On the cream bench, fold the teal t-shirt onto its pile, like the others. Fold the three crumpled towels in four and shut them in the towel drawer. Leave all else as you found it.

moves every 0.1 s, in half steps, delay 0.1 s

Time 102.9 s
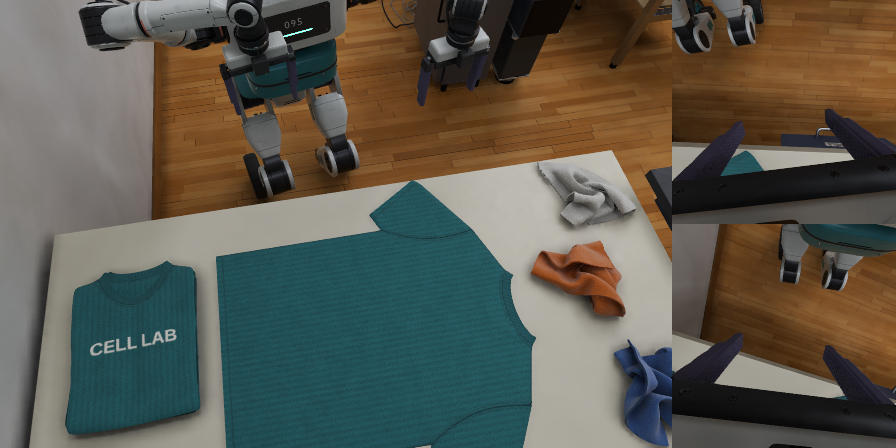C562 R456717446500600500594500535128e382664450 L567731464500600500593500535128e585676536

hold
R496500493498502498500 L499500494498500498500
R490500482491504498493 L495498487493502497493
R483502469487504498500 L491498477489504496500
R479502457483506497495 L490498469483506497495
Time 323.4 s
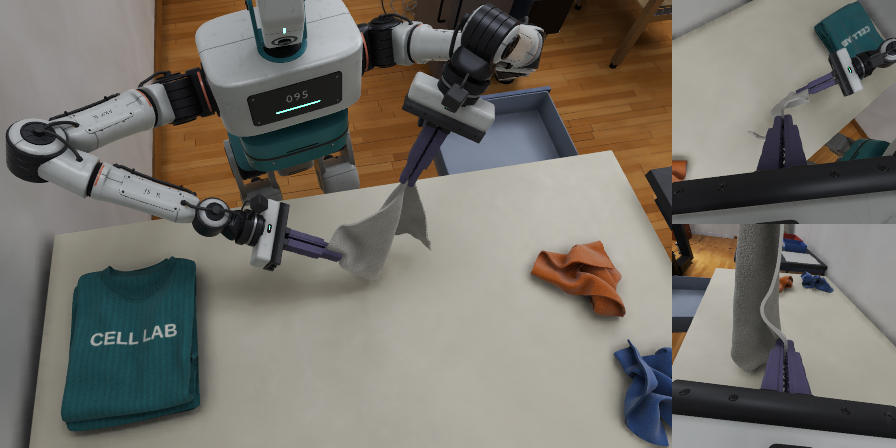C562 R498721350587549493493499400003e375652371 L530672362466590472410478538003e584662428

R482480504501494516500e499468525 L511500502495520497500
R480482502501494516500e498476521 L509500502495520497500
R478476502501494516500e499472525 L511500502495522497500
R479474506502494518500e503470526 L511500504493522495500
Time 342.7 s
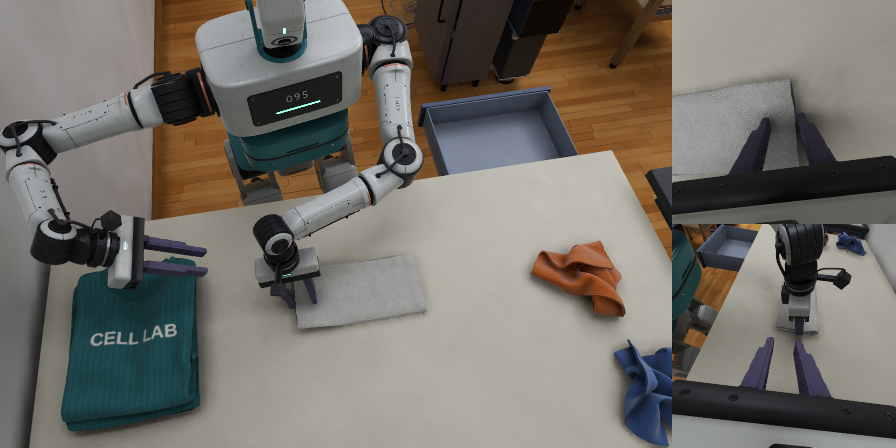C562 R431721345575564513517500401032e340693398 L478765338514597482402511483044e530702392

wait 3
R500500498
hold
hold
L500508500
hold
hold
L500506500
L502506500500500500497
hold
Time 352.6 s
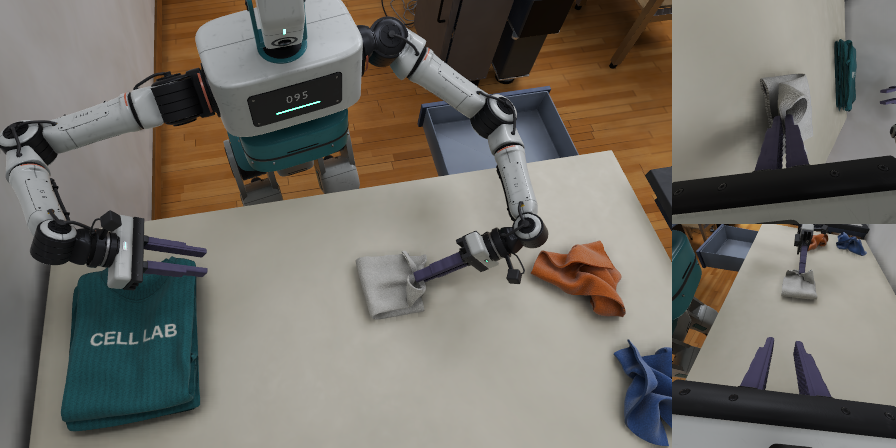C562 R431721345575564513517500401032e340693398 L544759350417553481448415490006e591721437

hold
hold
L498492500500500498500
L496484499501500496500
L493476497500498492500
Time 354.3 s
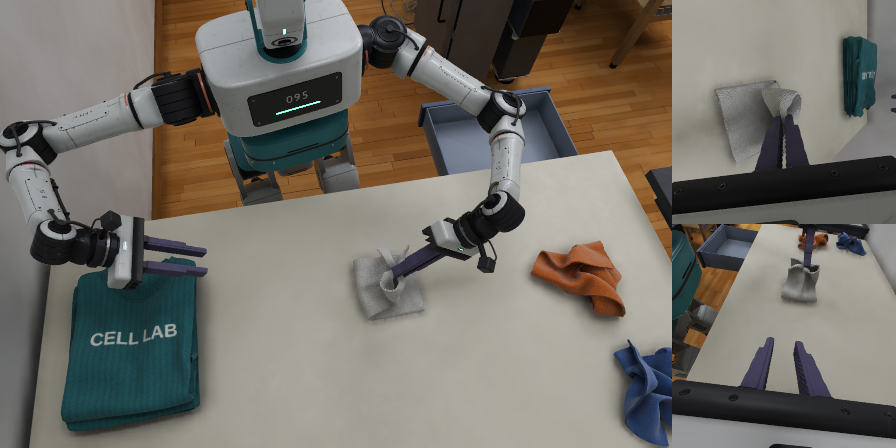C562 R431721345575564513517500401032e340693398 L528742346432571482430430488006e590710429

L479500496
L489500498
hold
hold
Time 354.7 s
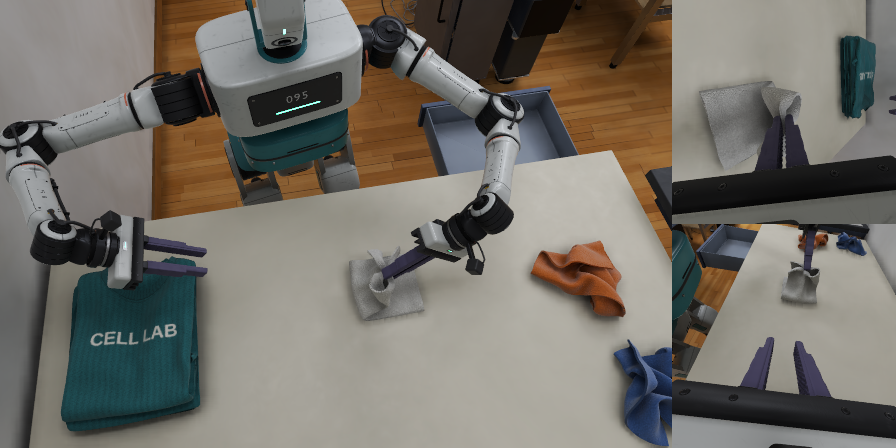C562 R431721345575564513517500401032e340693398 L525742346432571482430430488006e590710429

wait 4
L504504499
L510508500500500502500
L515512503499500504500
L519514504499500506500
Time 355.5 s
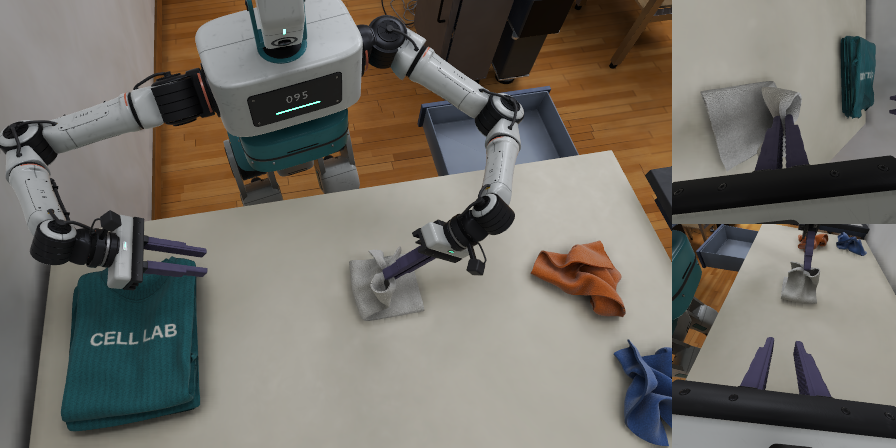C562 R431721345575564513517500401032e340693398 L527744346431570482431429488006e590712430

L519516504500500508500
L519518504498500509500
L519520502498500509500
L519522504500500508500
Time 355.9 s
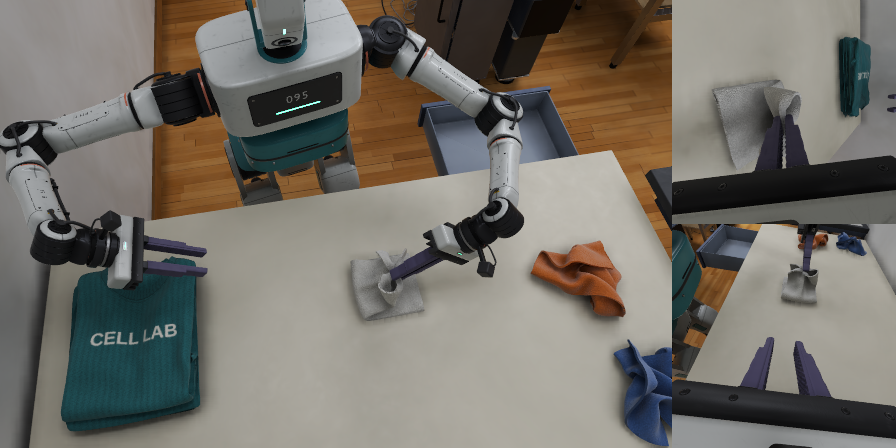C562 R431721345575564513517500401032e340693398 L531748347426565481436424489006e591715433

L519522504500500510500
L517522505498500511500
L515522503498500511500
L513522502498502513500
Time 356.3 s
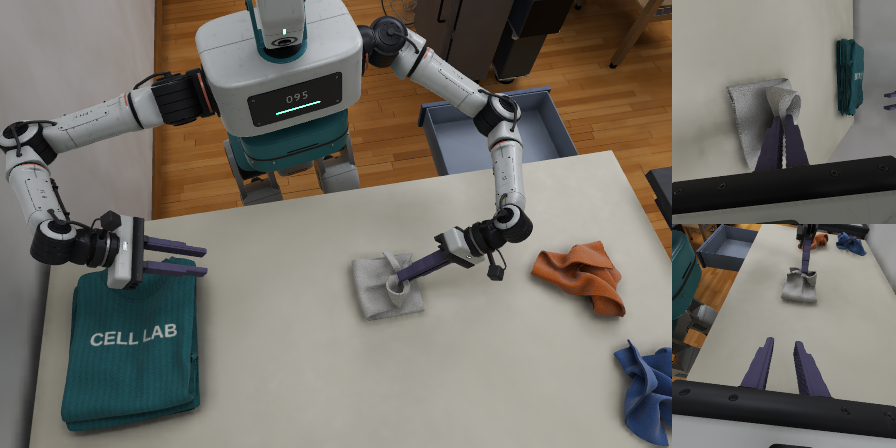C562 R431721345575564513517500401032e340693398 L535752347422560481441420489006e591718435

L513524502500502510500
L511522502500500508500
L509518502499500506500
L507512503499500504500
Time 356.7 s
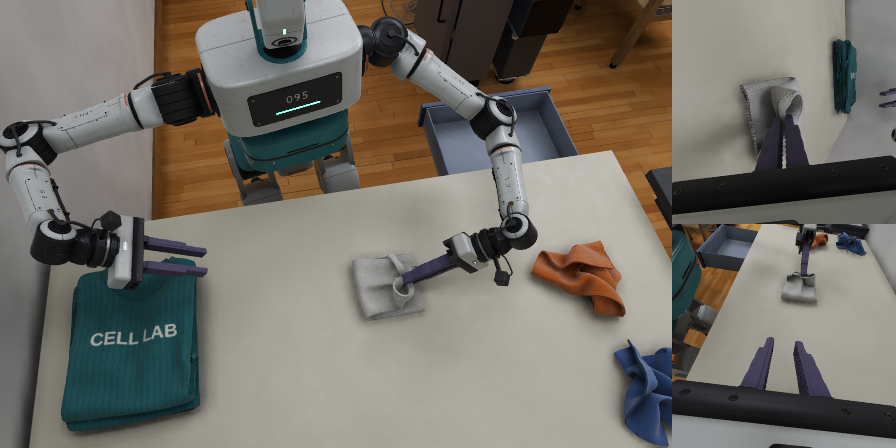C562 R431721345575564513517500401032e340693398 L537757348418554481447416490006e590722436

L502506502
hold
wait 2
L500500500500500500514
hold
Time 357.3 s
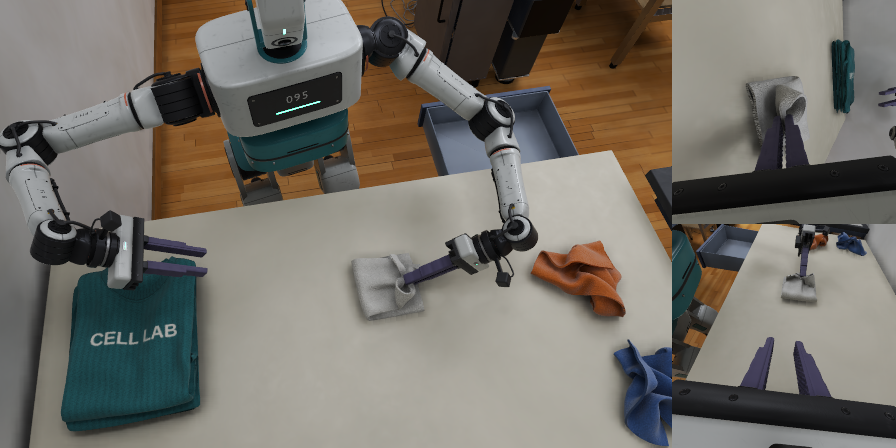C562 R431721345575564513517500401032e340693398 L538758348417553481448415491006e590722436

hold
hold
hold
hold
hold
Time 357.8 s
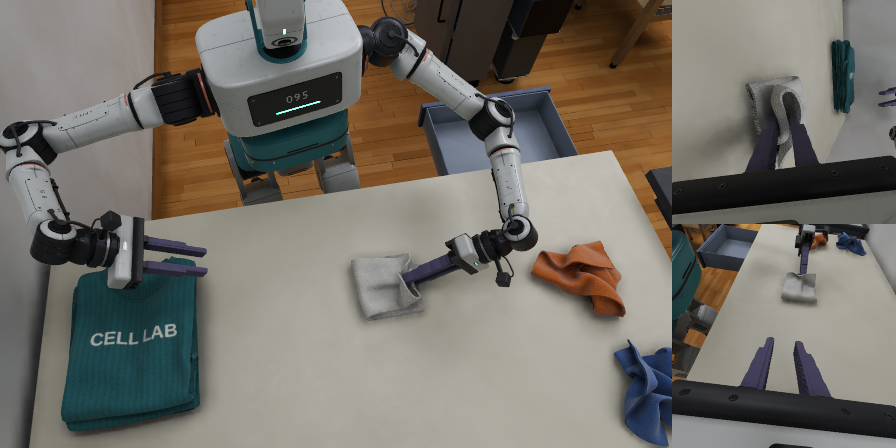C562 R431721345575564513517500401032e340693398 L538758348417553481448415491020e590722436

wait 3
L504500501
L511500502
L517500503500500498500
L523498503501500496500
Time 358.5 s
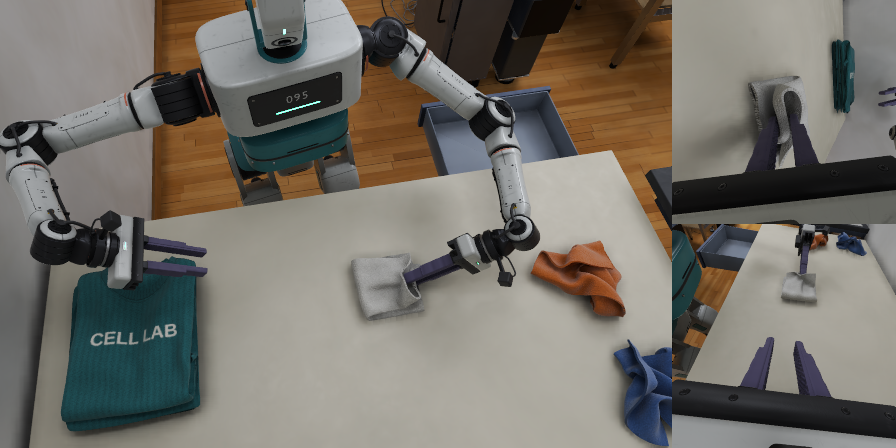C562 R431721345575564513517500401032e340693398 L540758348418553481447415491020e590722436

L527498505
L527498505501500496500
L527498505500500492500
L527498505501500485500
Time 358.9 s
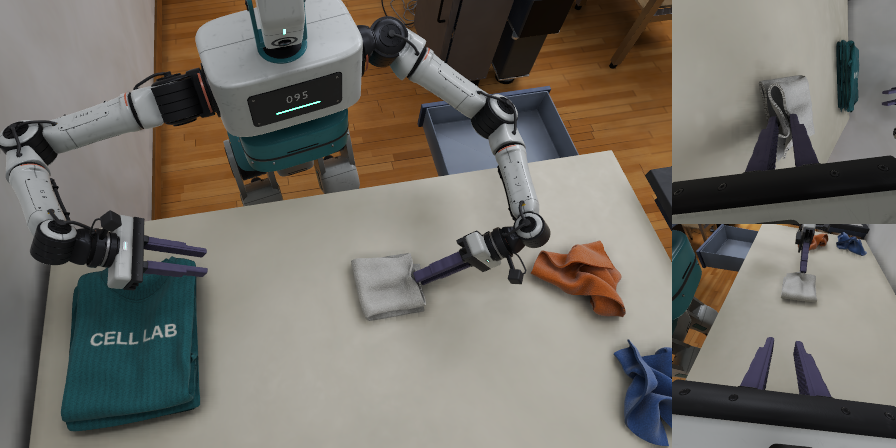C562 R431721345575564513517500401032e340693398 L546758349420557481444418490020e591720437

L527498505502500481500
L527496505504500479500
L526494507504500479500
L524492505502498479500
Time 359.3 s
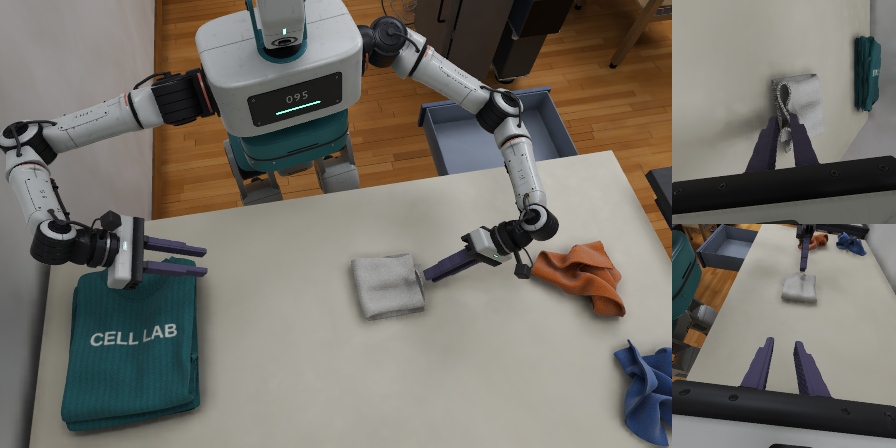C562 R431721345575564513517500401032e340693398 L552757351430569483432428488020e593715437

L520492506502498481500
L515494503502500487500
L509496502500500492500
hold
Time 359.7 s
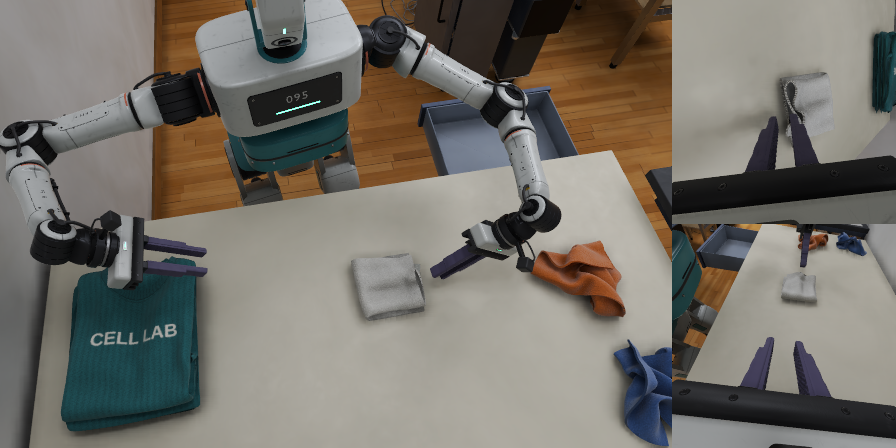C562 R431721345575564513517500401032e340693398 L555755351438576483425435487020e594712438

hold
hold
L489494498503502495503
L479488496504502489505
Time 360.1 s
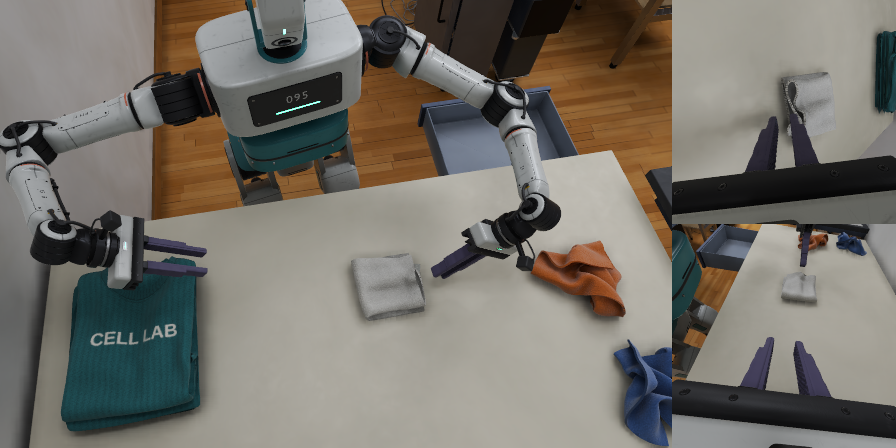C562 R431721345575564513517500401032e340693398 L555755352439577483424437487020e594711437

L468482494504500481500
L460482494505500476508
L454480493507502472500
L452484493508502470503
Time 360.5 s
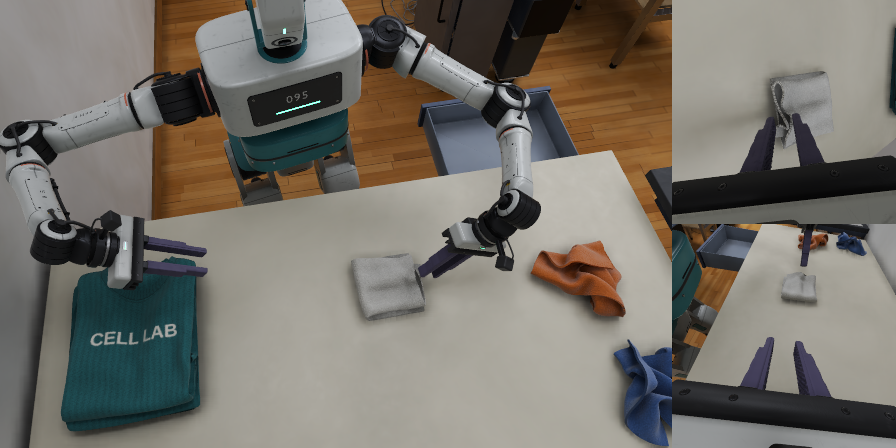C562 R431721345575564513517500401032e340693398 L546751350453587487414452485028e592706431

L452490493508502470500
L452498493509502472503
L452502493509502472500
L452504493508500470503
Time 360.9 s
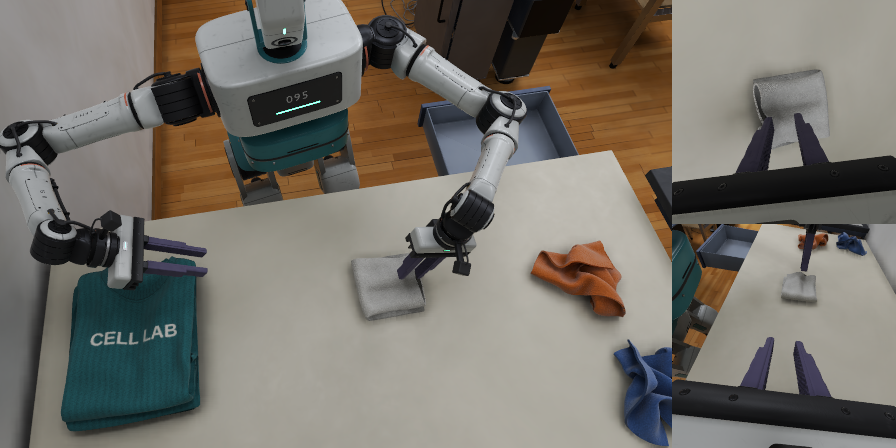C562 R431721345575564513517500401032e340693398 L535750349474596494405473484034e585701419

L451504491506500470500
L451506491506500470500
L452510493506500470500
L452512493506502470504
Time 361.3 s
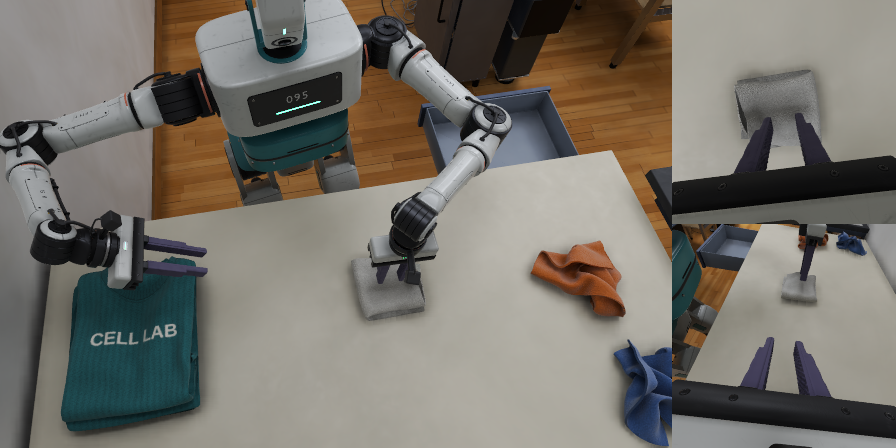C562 R431721345575564513517500401032e340693398 L525752347497600499402497483037e572696406

L454514493507502472500
L458516494507500474500
L468516494504500479500
L477514497503500485500e457484480
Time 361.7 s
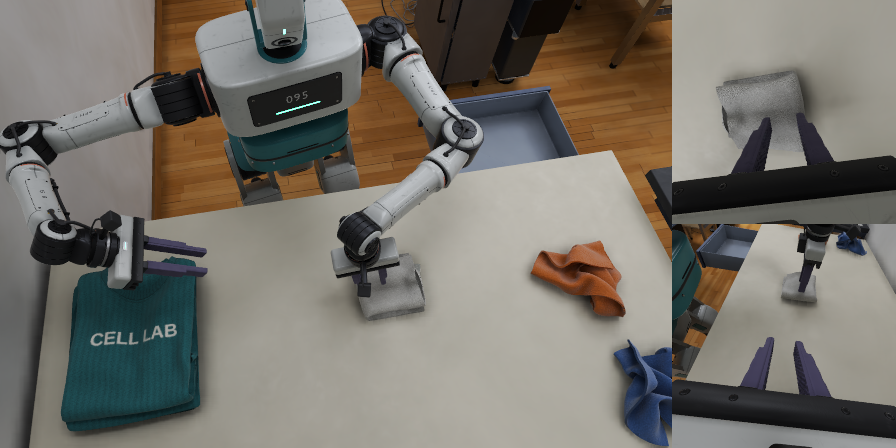C562 R431721345575564513517500401032e340693398 L516755346517598504403517484041e556694397

L487508498e478484490
hold
hold
hold
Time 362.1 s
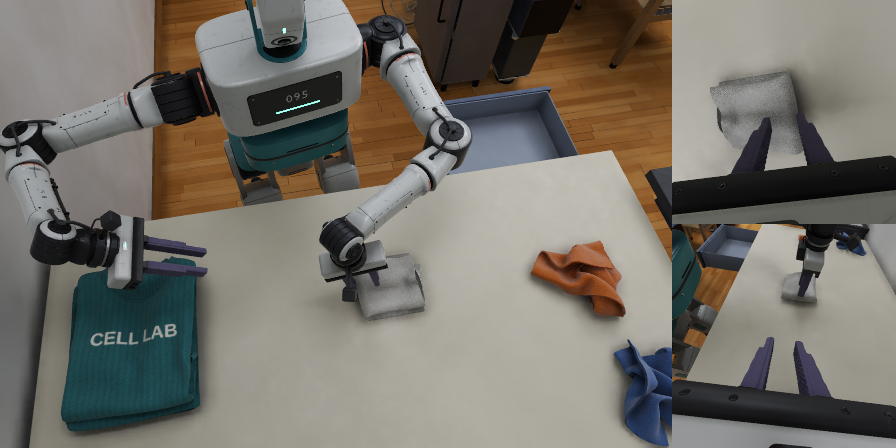C562 R431721345575564513517500401032e340693398 L514756346520598504403520484041e553692396

L500504500
L498510500
L498518500
L496524501
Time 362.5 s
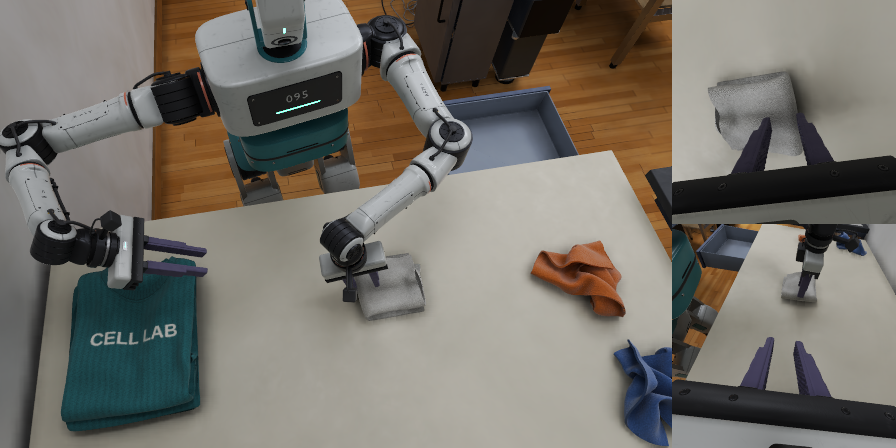C562 R431721345575564513517500401032e340693398 L514758346520598504403520484041e553693396

L496526501
L496524501
L498520500
L498514498
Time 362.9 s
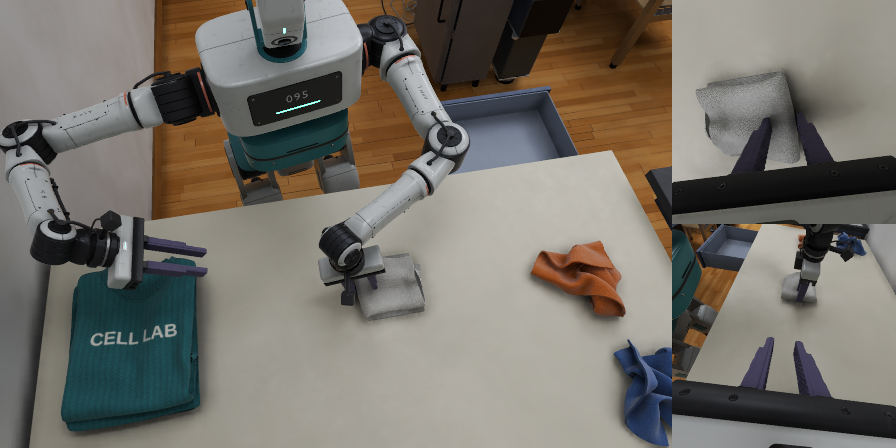C562 R431721345575564513517500401032e340693398 L513763346520598504403520484041e553696396

hold
hold
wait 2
L500502502
L502504502
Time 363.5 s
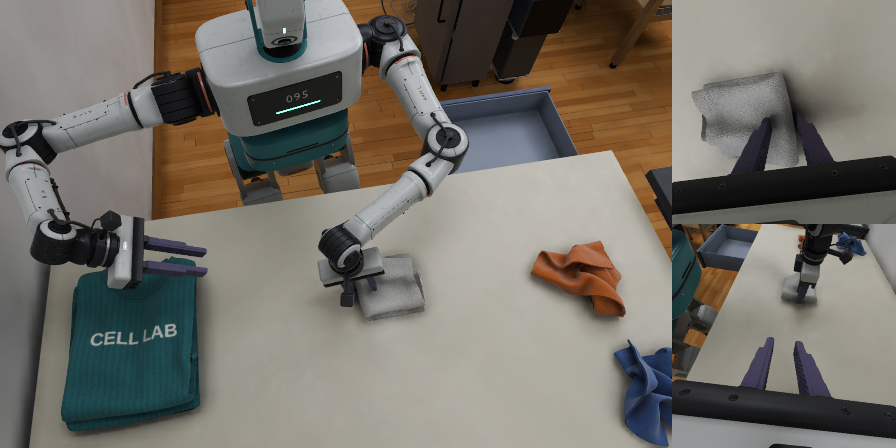C562 R431721345575564513517500401032e340693398 L513764346520598504403520484041e553696396

L502506500
L502506500
hold
L500504500
